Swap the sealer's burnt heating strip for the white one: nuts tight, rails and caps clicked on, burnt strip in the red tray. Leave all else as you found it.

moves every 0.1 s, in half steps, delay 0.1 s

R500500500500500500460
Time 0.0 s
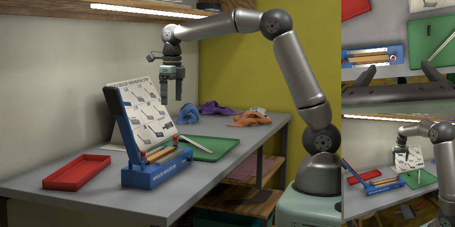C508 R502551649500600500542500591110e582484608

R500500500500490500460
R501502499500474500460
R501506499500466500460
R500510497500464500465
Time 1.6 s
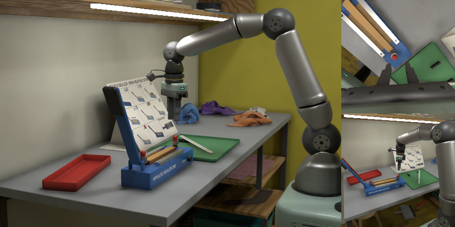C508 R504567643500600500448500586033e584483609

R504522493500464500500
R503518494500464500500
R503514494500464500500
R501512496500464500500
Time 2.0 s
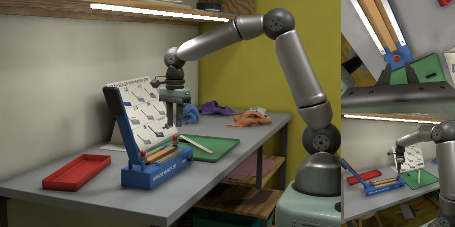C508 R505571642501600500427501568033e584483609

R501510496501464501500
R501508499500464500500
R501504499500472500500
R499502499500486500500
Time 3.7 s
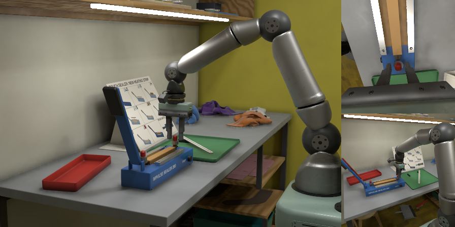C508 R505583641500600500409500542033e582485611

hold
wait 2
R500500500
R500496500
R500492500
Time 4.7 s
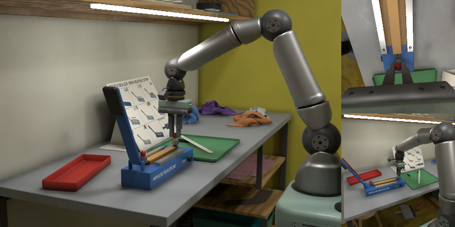C508 R505580641500600500409500542015e582484611

R500492500
hold
hold
R517500494
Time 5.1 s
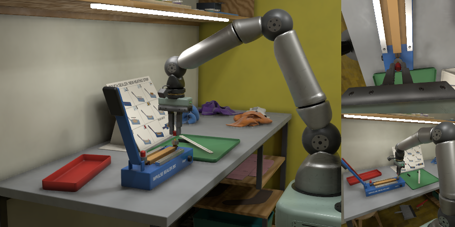C508 R505578641500600500409500542015e583484611

R535504486
R554524479
R567548474
R571560472
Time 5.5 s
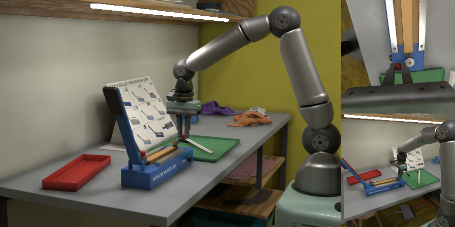C508 R514582637500600500409500542015e588482609

R567564474
R554568479
R542566484
R524556492
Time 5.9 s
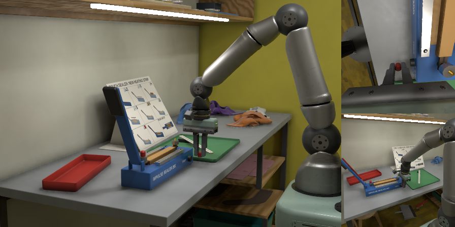C508 R528597632500600500409500542015e593480607

R507542498
R500526500
R499514499500500500518
hold
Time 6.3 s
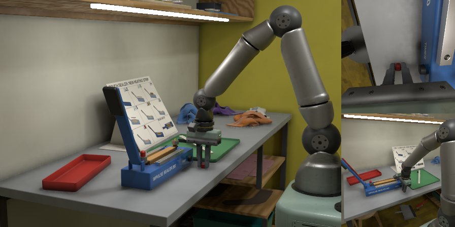C508 R530605631500600500409500542016e589482609

hold
hold
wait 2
R500494500
R500486500
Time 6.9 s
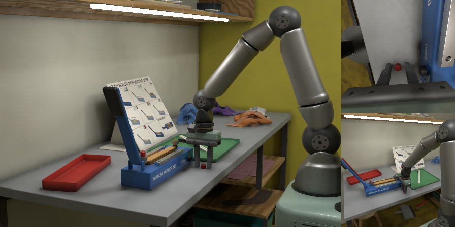C508 R530606631500600500409500542033e589482609

R501476501
R499468499
R487456488
R473446476
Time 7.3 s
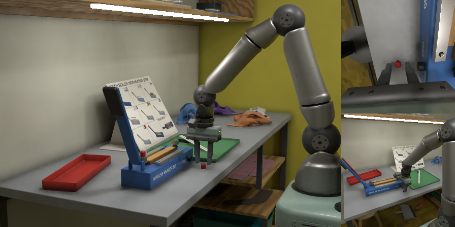C508 R529600631500600500409500542033e592481608

R456444460
R441450446
R433458437
R432464435
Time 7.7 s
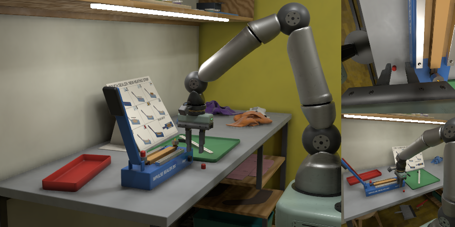C508 R520589623500600500409500542033e593480605

R429468436
R427470434
R427472434
R429474433e452520481
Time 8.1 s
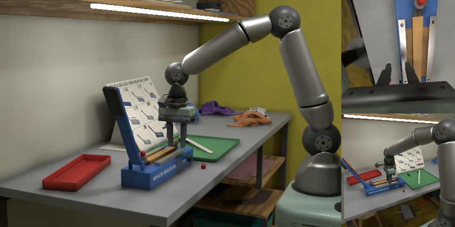C508 R504581608501600500409501542033e585482603

R427476434e449522478
R427478434
R436482442
R449488452
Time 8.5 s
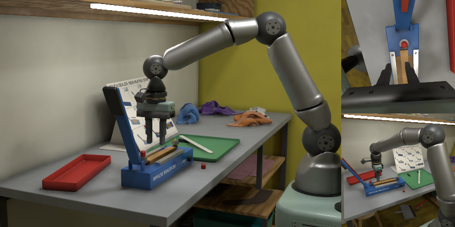C508 R488575593501600500409501542033e573488599

R467492470
R485496487
R497498497499500501500
hold
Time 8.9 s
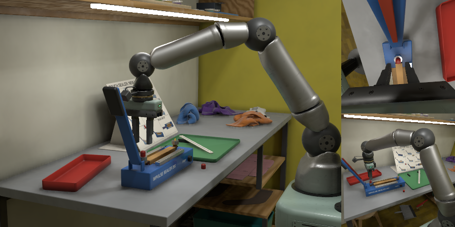C508 R480573586501600500409501542033e567491596

hold
hold
R500516500
R501532501
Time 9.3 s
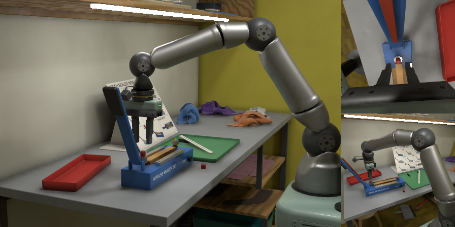C508 R480573586500600500409500542033e567491597

R501540501
R500538500
R500526500
R500512500
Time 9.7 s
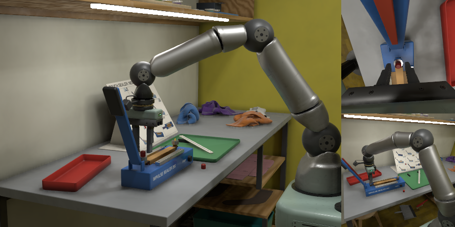C508 R480581586500600500409500542033e565492597

hold
R500502500
R500500500500500500467
hold
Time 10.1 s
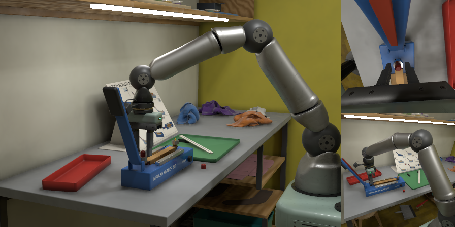C508 R480583586500600500409500542033e565493597

hold
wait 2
R500496500
R500492500
R500486500
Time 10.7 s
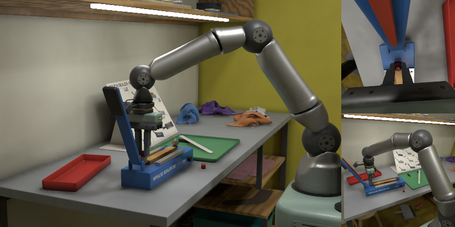C508 R480583586501600500409501542015e565493597

R500482500
R500486500
R500486500
hold
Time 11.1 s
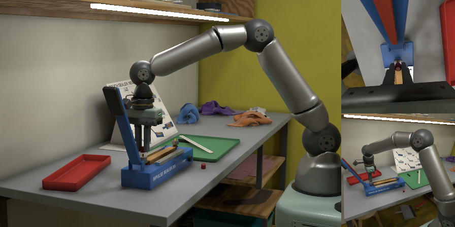C508 R480579586500600500409500542015e566492597

R500498500
hold
hold
R526502502
R552506499
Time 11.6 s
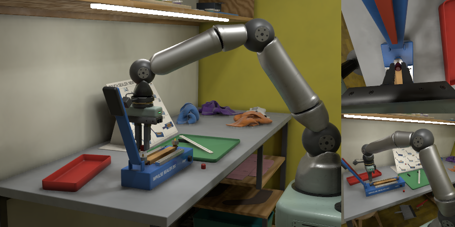C508 R481578586500600500409500542015e566492597

R570514480
R574530457
R556548438
R528564428
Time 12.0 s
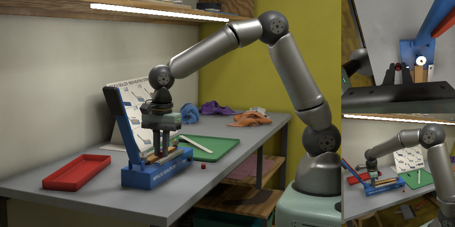C508 R496583580500600500409500542015e576486595

R507578442
R500580462
R498566482
R500546494
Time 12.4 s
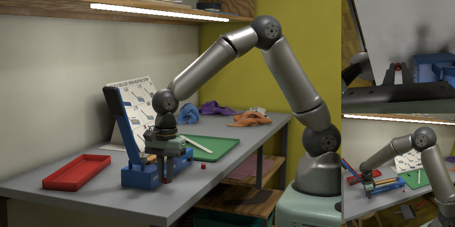C508 R497600569501600500409501542015e570490591

R500526500
R500512500500500500518
R500504500
hold
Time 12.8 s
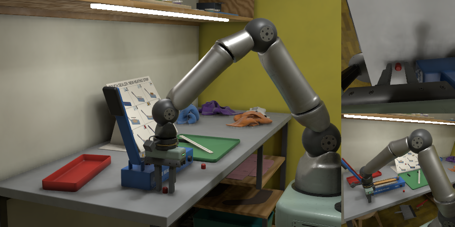C508 R498605568500600500409500542033e566492590

hold
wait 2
R500494500
R500486500
R500476500
